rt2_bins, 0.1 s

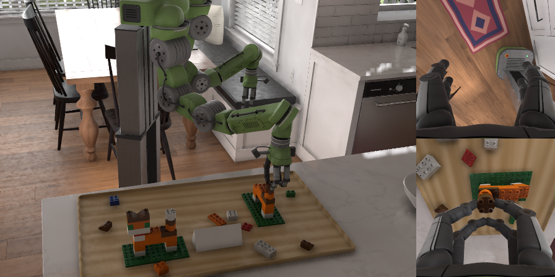R 507 -434 140, 0 0 -100, -41 91 0, 24, tips 18 -19 145, 18 21 146, -18 5 140, -18 -5 140. L 316 397 73, 0 0 -100, 0 -100 0, 126, tips 18 74 147, 18 -74 147, -18 -74 147, -18 74 147. Base. Camera 530 -1779 982, -17 87 -46, 98 20 3

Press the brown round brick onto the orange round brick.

0 127 127 126 128 128 128 235 128 128 128 128 128 128 128 128 128 128 128 128 128 128 128 128 128 128 0 128 128 128 128 128 128 128 128 128 128 128 128 128 128 128
